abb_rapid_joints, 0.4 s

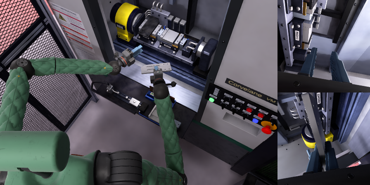R joints -1 23 9 129 24 -59 98, 711 -395 232, 93 8 -35, -36 3 -93, 8. L joints 86 9 -115 87 -43 -37 46, 861 -305 243, 62 -79 0, 0 0 100, 28. Torso joints 763. Base. Camera -94 -385 1468, 47 7 -88, -3 -100 -9
T_ROB_R: MoveAbsJ [-1.0,23.3,9.2,129.4,24.1,-58.6,98.0], vmax, fine, tool0;
T_ROB_R: g_MoveTo 7.9;
T_ROB_L: MoveAbsJ [85.9,9.4,-114.9,87.4,-43.2,-37.4,45.8], vmax, fine, tool0;
T_ROB_L: g_MoveTo 27.9;
Set_torso [762.7];
Set_base [0.0,0.0,0.0];

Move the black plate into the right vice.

T_ROB_R: MoveAbsJ [3.3,21.6,6.7,131.5,17.4,-80.0,105.8], vmax, fine, tool0;
T_ROB_R: g_MoveTo 0.0;
T_ROB_L: MoveAbsJ [85.4,5.3,-115.4,80.1,-27.6,-47.6,36.7], vmax, fine, tool0;
